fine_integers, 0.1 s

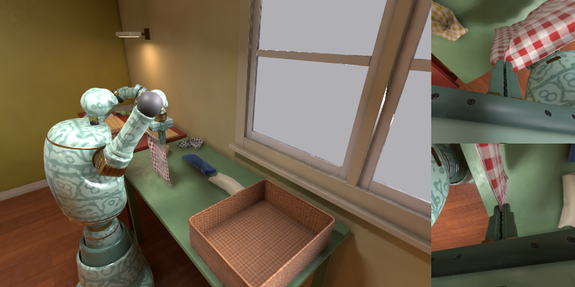R 362 -117 315, 0 0 -100, 100 0 0, 2. L 362 130 318, 0 0 -100, -70 -71 0, 2. Base. Camera -78 -1149 819, 55 72 -43, 80 -61 0
36244,-11669,31470,22231,22173,-68,174,36170,12999,31764,-29038,11922,18,210,0,0,0

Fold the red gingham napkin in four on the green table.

36634,-11626,30481,22150,22204,-115,0,36566,12985,30725,-29032,11919,21,469,2,25,1
